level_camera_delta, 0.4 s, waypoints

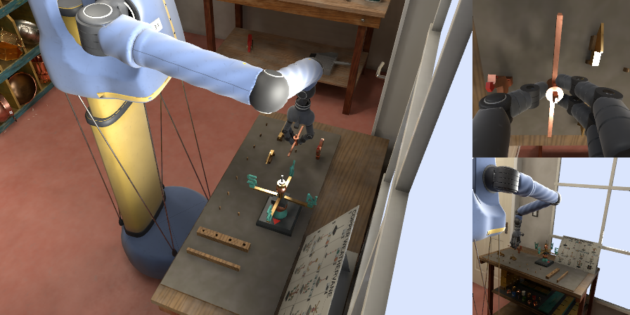R 219 1301 1367, -5 100 3, -92 -5 39, 8, tips 0 -15 176, 15 15 178, -15 15 178. Base. Camera 1413, -2 72 70, 100 3 0

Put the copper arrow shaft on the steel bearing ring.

R466417385500500501492t500514494i500490496m500490496 B500500500
